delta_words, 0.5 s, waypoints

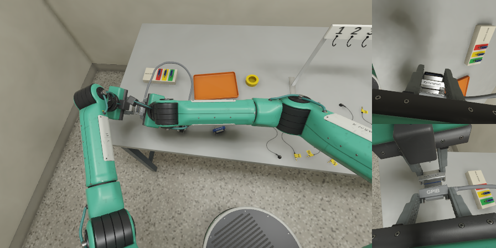R -219 628 362, -56 68 47, 23 -42 88, 54. L -279 640 384, 22 90 37, 23 -42 88, 37. Camera 792, -9 90 42, 100 9 0

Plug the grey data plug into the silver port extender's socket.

R left 10 away 3 ccw 1 tipleft 1 close 10 L right 7 near 1 cw 1 tipright 1 close 37
